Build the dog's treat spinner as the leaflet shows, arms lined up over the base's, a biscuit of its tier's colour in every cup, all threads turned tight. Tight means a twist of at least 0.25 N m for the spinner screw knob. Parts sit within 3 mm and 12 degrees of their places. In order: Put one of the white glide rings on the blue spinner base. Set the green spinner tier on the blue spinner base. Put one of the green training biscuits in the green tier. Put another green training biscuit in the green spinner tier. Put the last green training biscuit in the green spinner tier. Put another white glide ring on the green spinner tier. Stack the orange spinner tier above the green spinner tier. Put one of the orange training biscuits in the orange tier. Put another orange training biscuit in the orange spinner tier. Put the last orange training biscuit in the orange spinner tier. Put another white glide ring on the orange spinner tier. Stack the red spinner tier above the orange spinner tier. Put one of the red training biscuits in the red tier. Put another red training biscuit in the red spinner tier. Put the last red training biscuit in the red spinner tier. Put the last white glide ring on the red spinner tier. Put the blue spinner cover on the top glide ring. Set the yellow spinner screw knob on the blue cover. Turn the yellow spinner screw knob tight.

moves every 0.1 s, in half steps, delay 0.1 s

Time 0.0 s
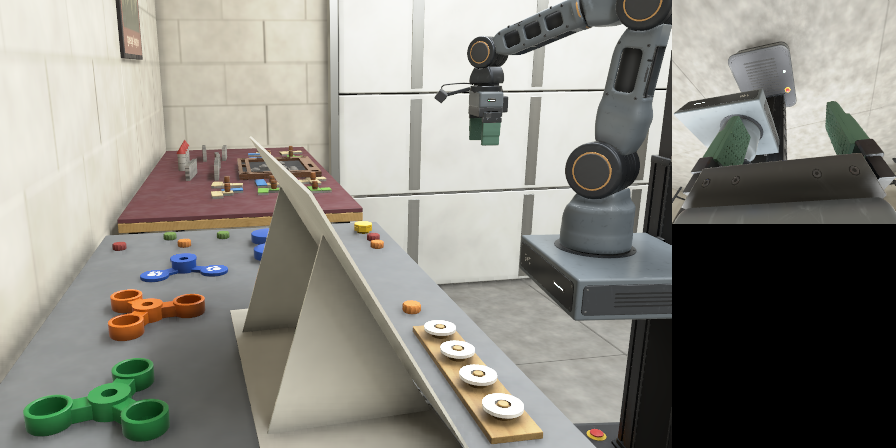C514 R584544602500600499496501600094e644473545

hold
R500496500
R500488500e500488500
R500476500e500474500
R500464500e498460501
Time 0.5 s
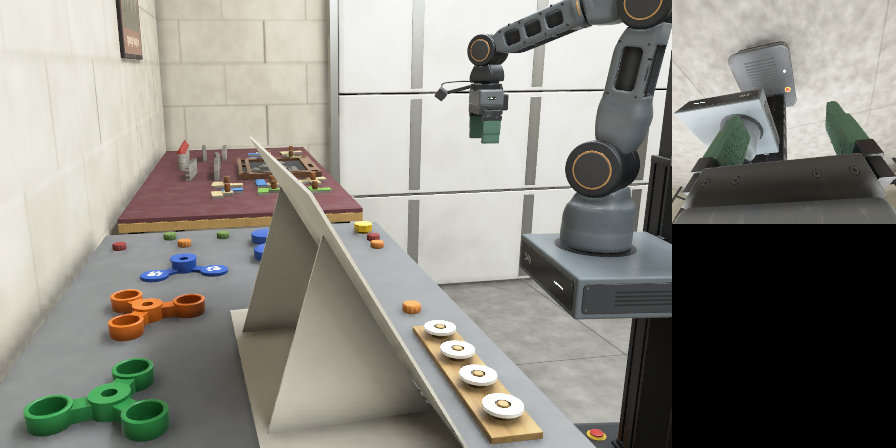C514 R584542602500600499496501600094e645473545

R500456500e500456500
R500446500e502456499
R500446500e502458499
R500452500e500458500
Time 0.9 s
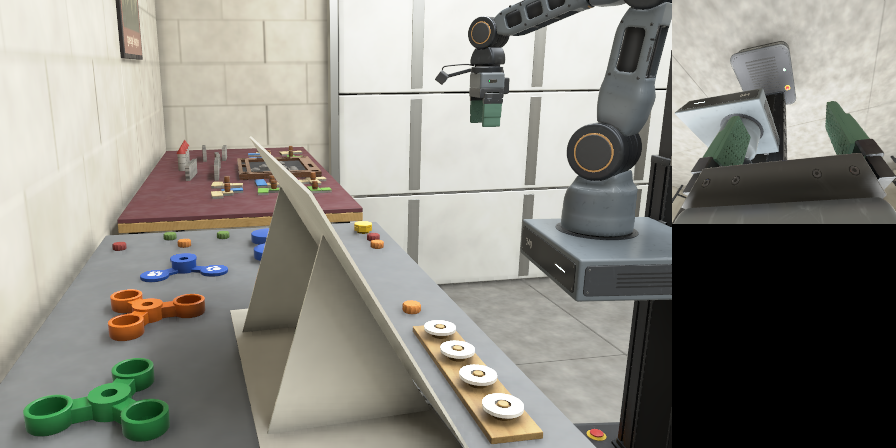C514 R584532602500600499496501600094e645464545

R500458500e500458500
R500460500e498458501
R500458500e500456500
R500458500e500456500
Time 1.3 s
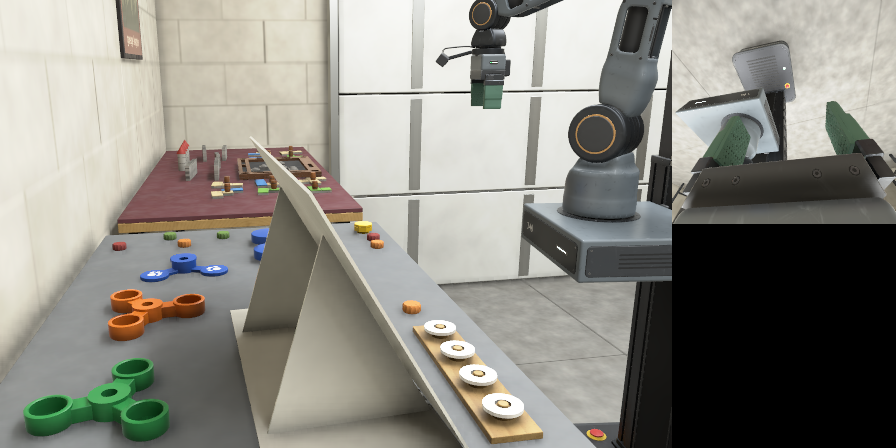C514 R584523602500600499496501600094e645455545

R500456500e500456500
R500458500e500456500
R500458500e500456500
R500456500e500456500
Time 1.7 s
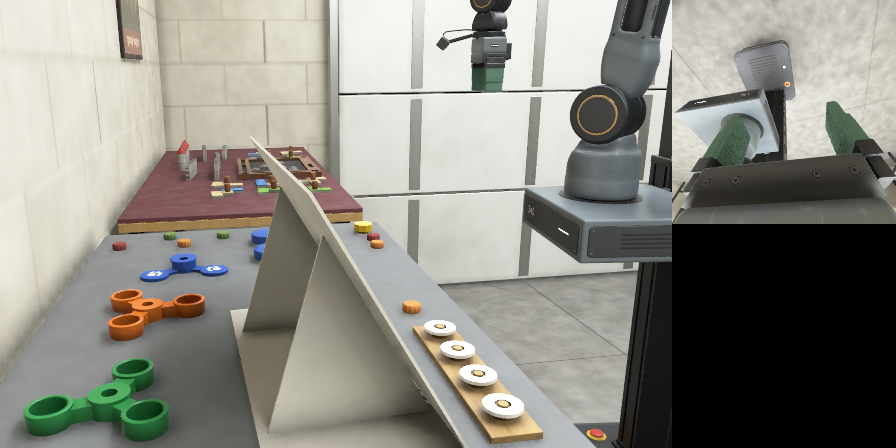C514 R584514602500600499496501600094e645446545

R500456500e500458500
R500458500e500458500
R500458500e500458500
R500460500e498456501
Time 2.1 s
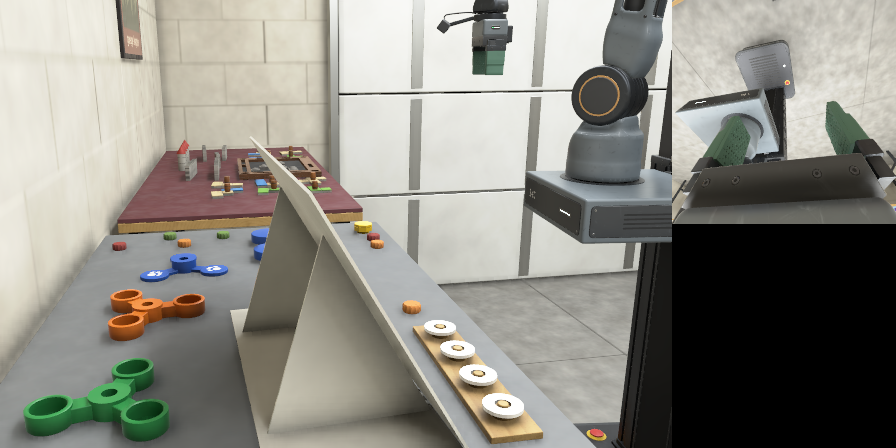C514 R584505602500600499496501600094e645437545

R500466500e497456502
R500478500e497464502
hold
hold
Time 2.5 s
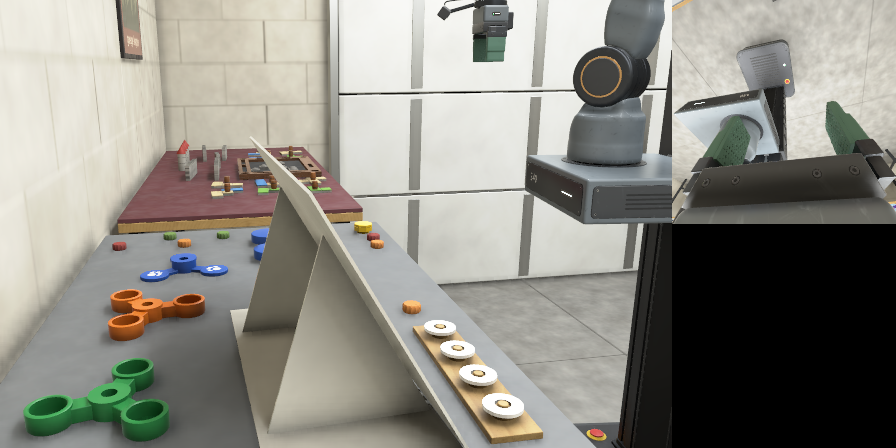C514 R584499602500600499496501600094e644428545

R500498500
hold
hold
R493510476501506497500
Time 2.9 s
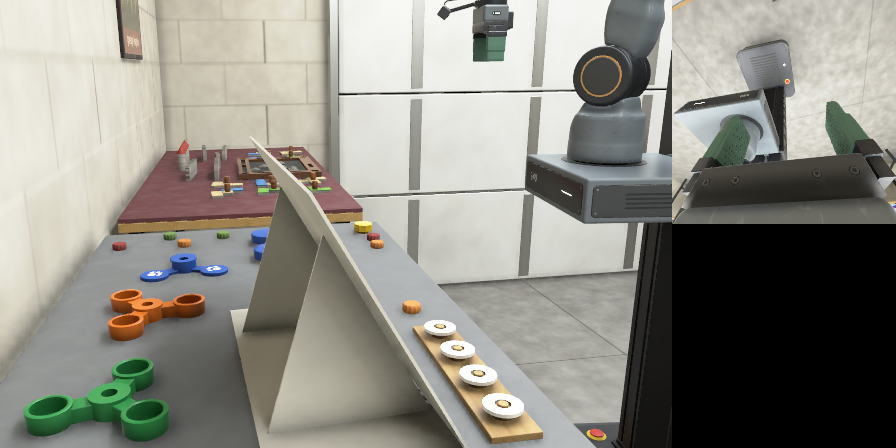C514 R584499602500600499496501600094e645428545

R484524448502514492500
R475538418501520487500
R469546402500526486500
R467550392497528485500
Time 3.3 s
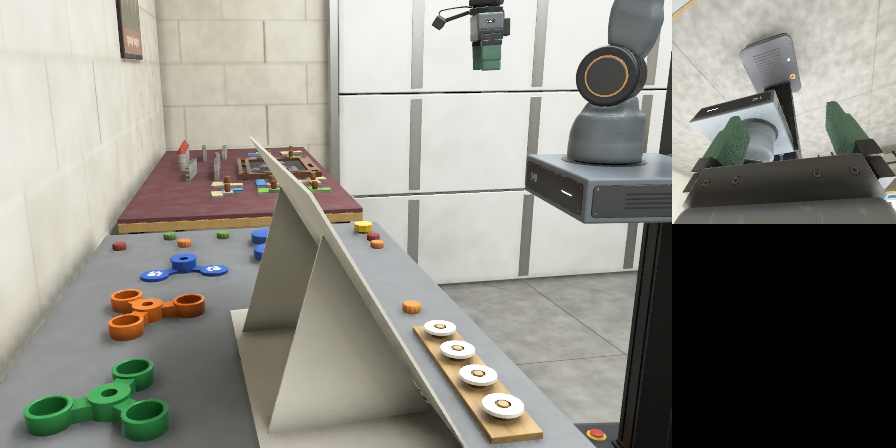C514 R580506587508600500510499600094e647428548

R466550387494528485500
R466550387494528485500
R468552386494530485500
R467552385493530486500
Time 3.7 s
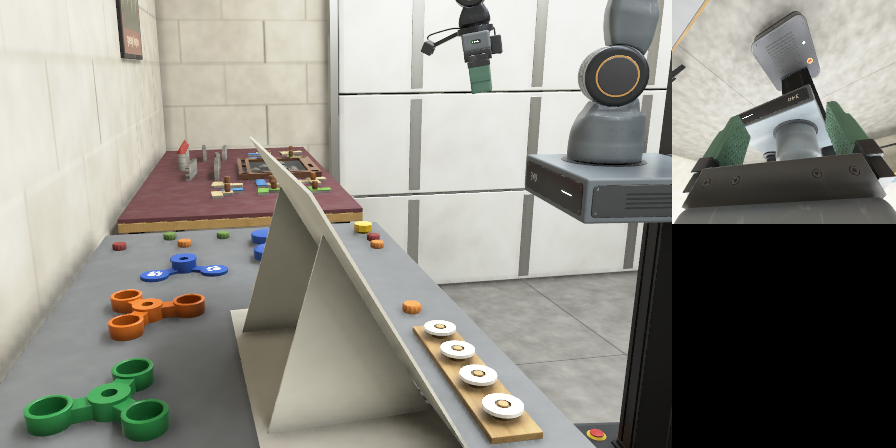C514 R574515567518598496527499596094e641427554

R464552384491528487500
R464550384490528485500
R463550382490530485500
R464550384488530486500
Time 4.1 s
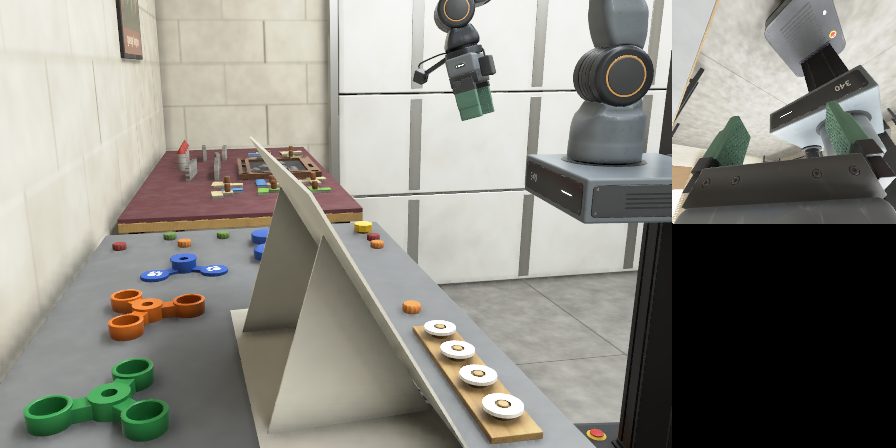C514 R567526542527595487546499589094e625427555

R464550384489528488500
R463550382489530488500
R463550382487530487500
R463550382485530489500
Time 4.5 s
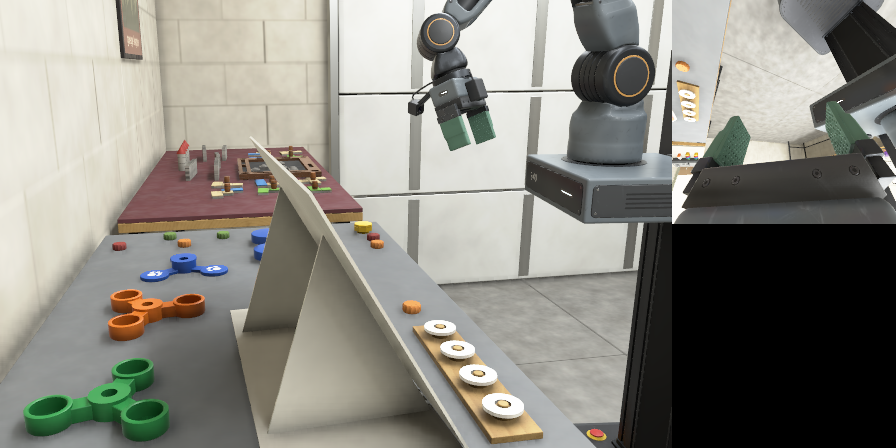C514 R560537515533591473566499575094e603434546

R463548382486530490500
R462548381486530490500
R461550383484530491500
R461550383483530492500
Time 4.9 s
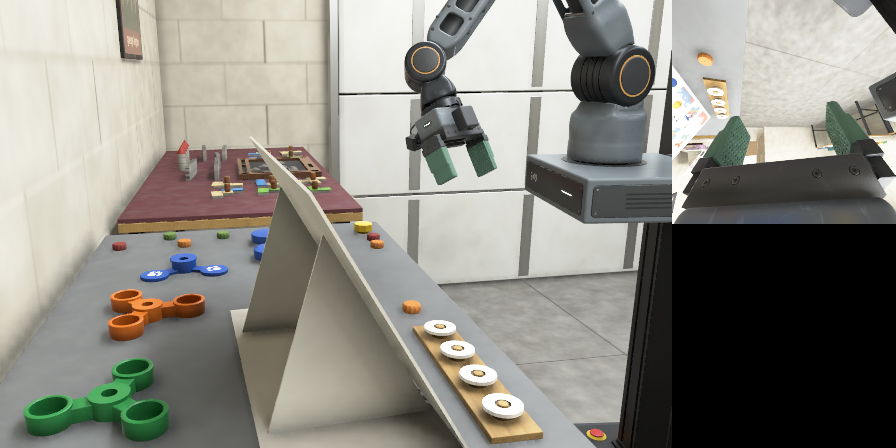C514 R552548491532585458580499560094e590443536

R461548383483530492500
R458548383483528492500
R460548385483528492500
R458548383482530495500
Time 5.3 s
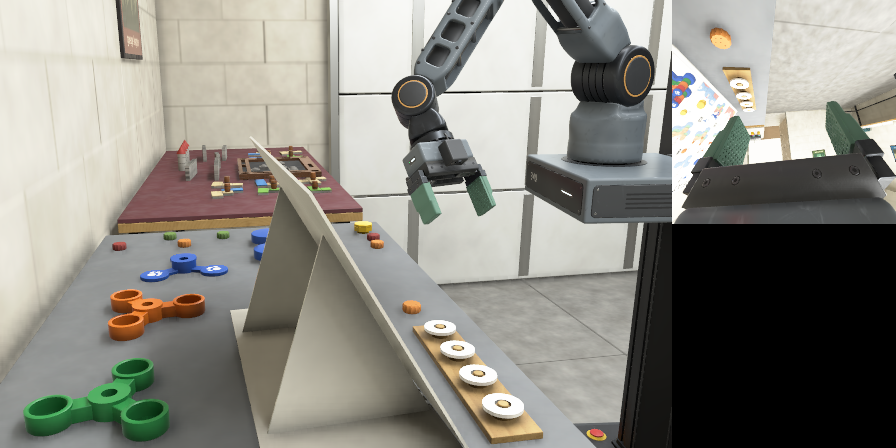C514 R546557470529579445589499545094e583453527

R460548385482530495500
R460550385482530495500
R461548393483528497462
R469544419487522499500
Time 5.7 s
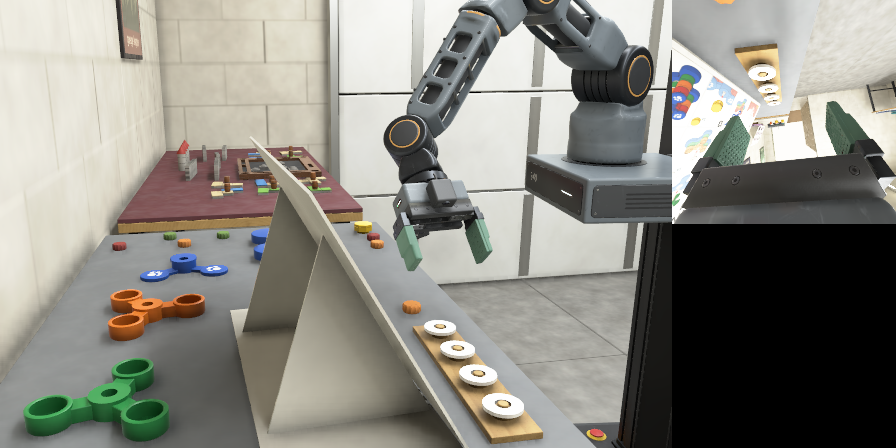C514 R538568446519571432596499526094e577468516

R478540447490516500500
R487526475
R494510492
hold
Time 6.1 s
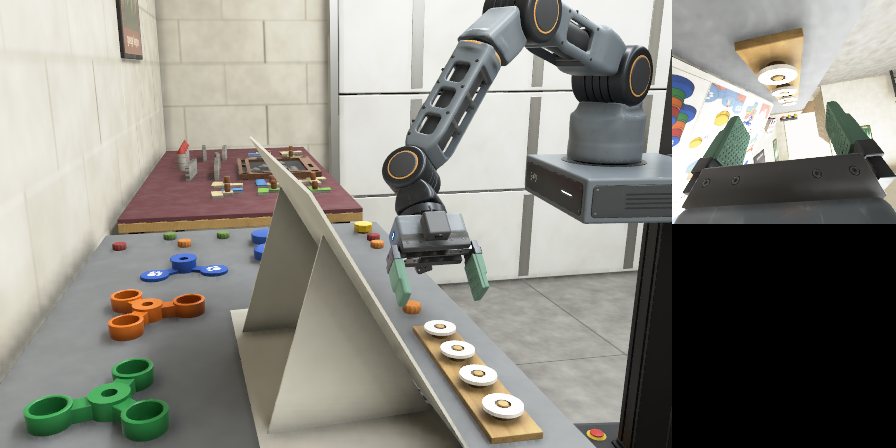C514 R535575436513567427598499517089e575480510

hold
hold
hold
hold
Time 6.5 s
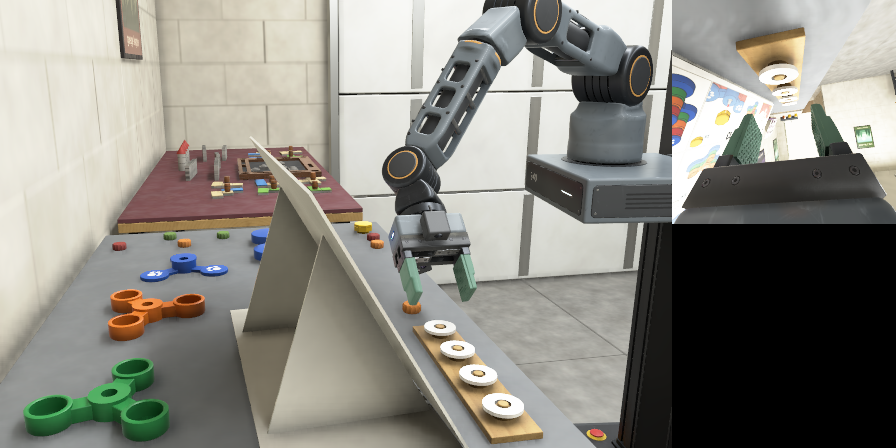C514 R535574436513567427599500517057e575480510

hold
R501522502
R502544503499500503500
R502552503
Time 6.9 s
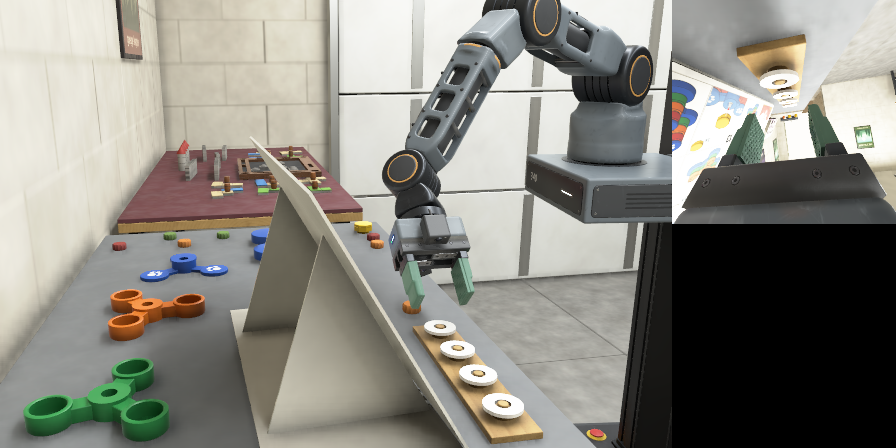C514 R535577437513567427599500517056e575481509

R501542502
R500524500
hold
hold
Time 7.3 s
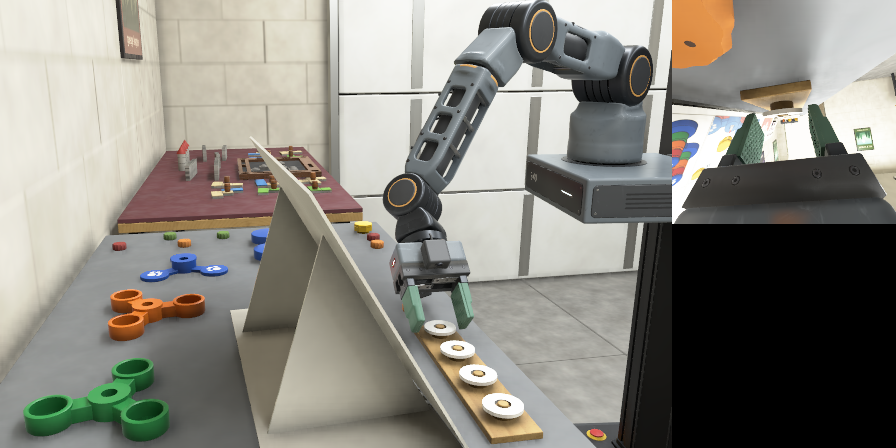C514 R535585437512567427598501517056e574487508

R501498502500500500480
hold
hold
hold
hold
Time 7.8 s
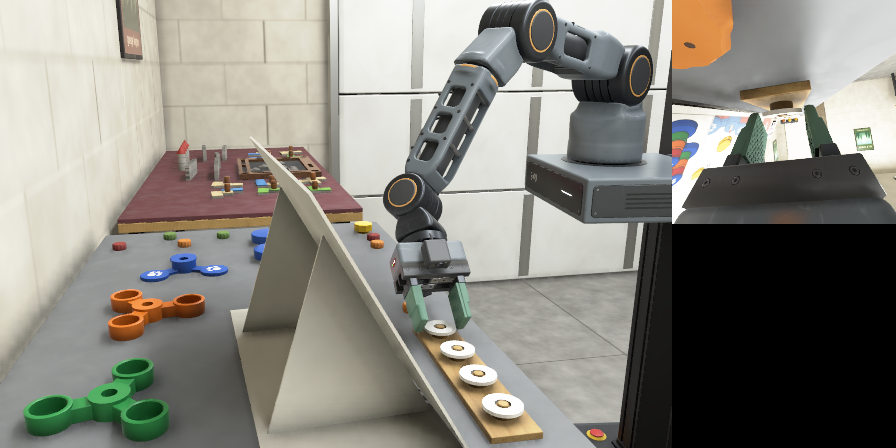C514 R535584437512567427598501517042e574487508

hold
hold
R500500500500500500494
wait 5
R498470504499502498500
R493442515501504497500
R477426547502508499500
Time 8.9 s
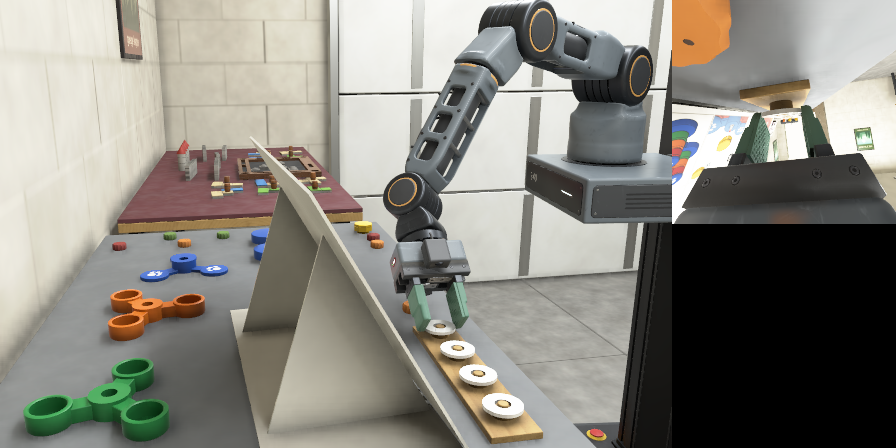C514 R535581437512567426599500516041e574482510

R462434582500514500500
R449448606500518500500
R446464615500520500500
R442474620500520500500
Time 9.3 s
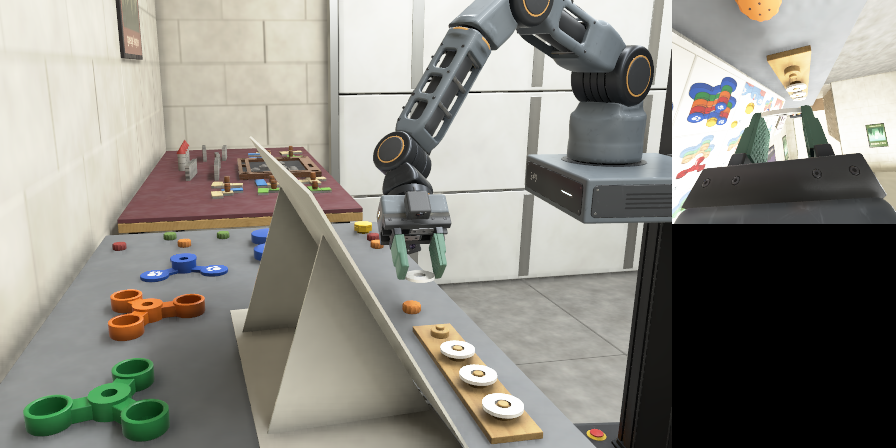C514 R527568454504567426600500506041e573469522

R442476620500522500500
R442476620502522499500
R442476620502522499500
R442476620500522500500
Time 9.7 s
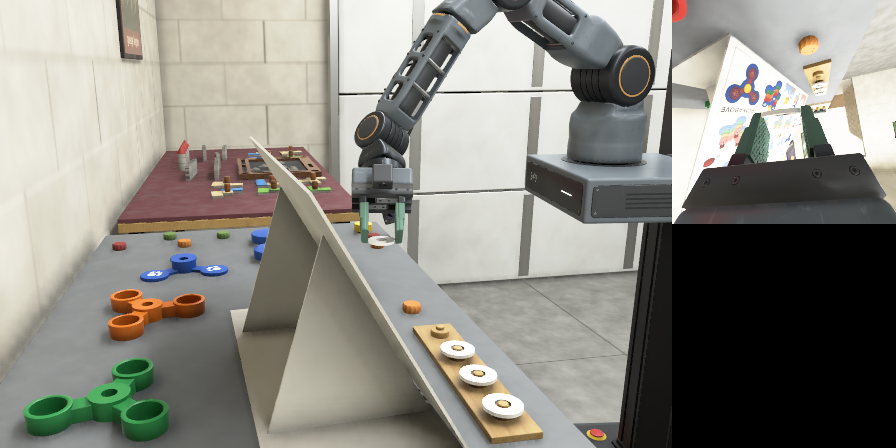C514 R516563476494567426600500492041e571465532

R442476620500522500500
R443476619500520500500
R442474620500522500500
R442476620500522500500
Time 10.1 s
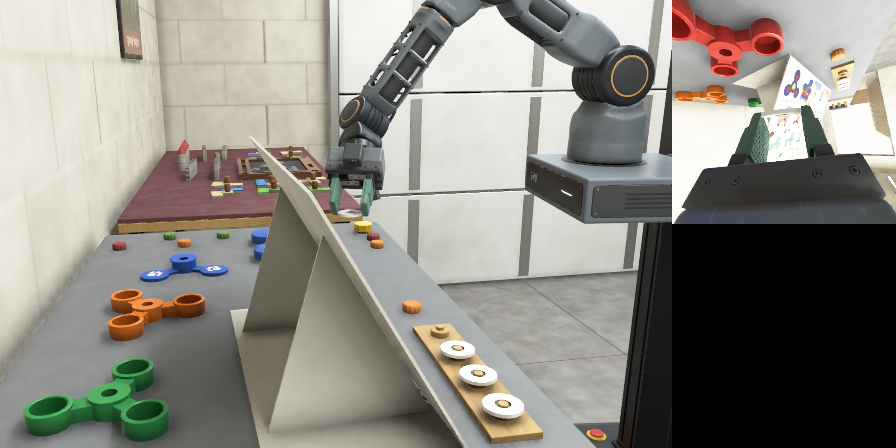C514 R504558501483567427597500477041e569462546

R442476620502522499500
R443476619502522499500
R443474619500522500500
R443476619501522502500
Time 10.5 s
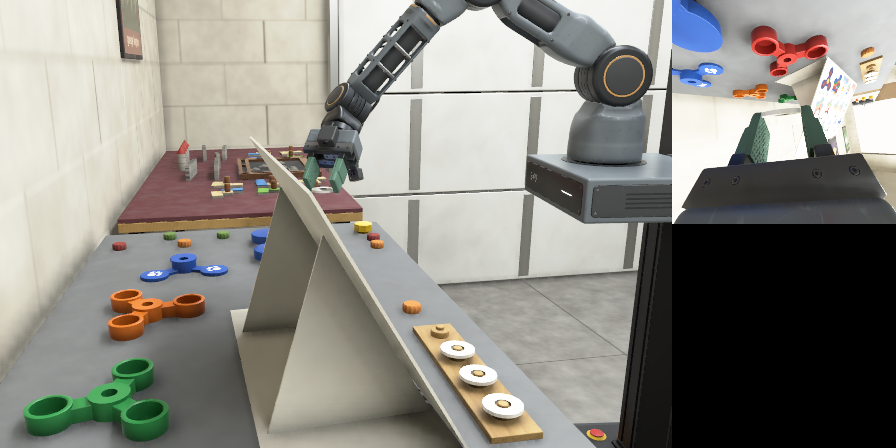C514 R490552529471567432592499460041e568463561

R446480612501520502500
R457494590500516500500
R471506561500512500500
R484508530
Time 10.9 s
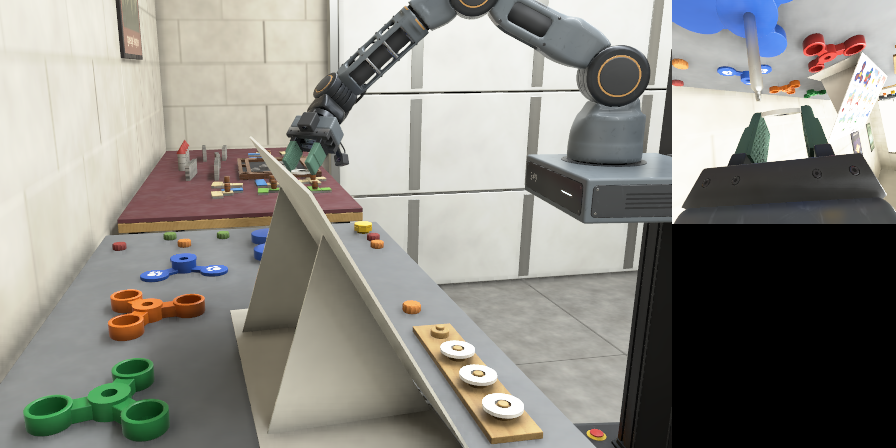C514 R480550550462567436586499449041e567467569

R494504512
hold
hold
hold
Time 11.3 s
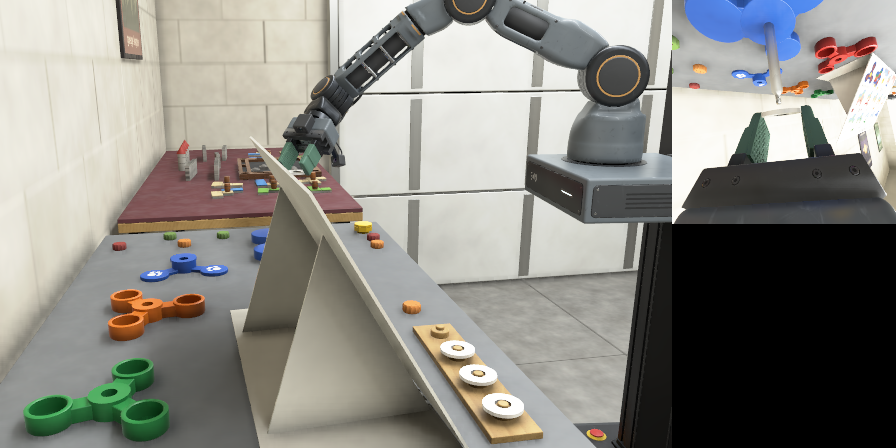C514 R479551552461567437585500447041e567468570

R485506481
R470516467
R469526468
R477530477
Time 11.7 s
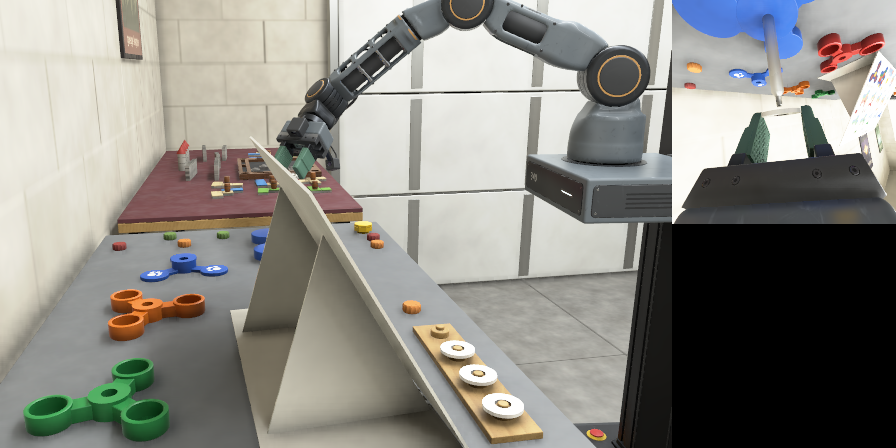C514 R474554547461567437585500448041e564473567

R490530490
R497530495
R500532500
R500538500
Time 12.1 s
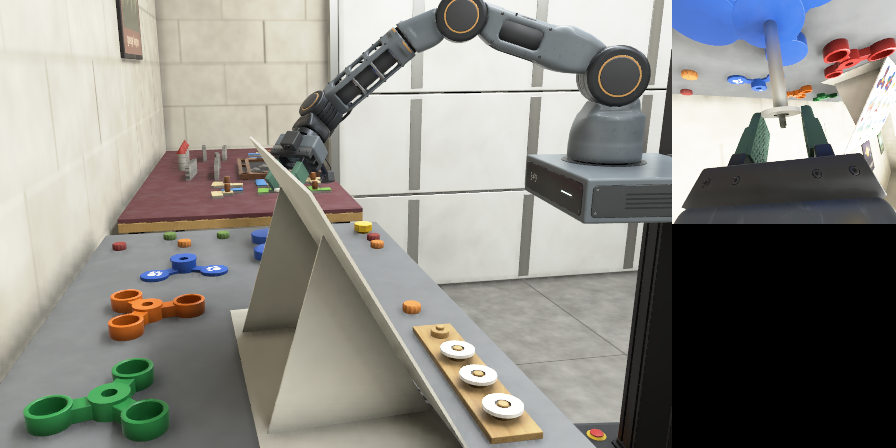C514 R473560546461567437585500447041e561478567

R500554500
R500568500
R498576501
R498574501
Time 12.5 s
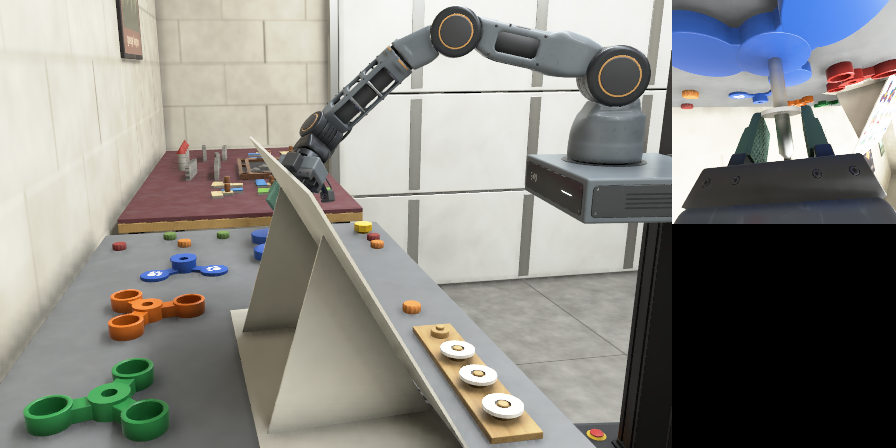C514 R473571546461567437585500447041e559484567

R500560500
R500542500501500502510
R500520500501500502506
hold
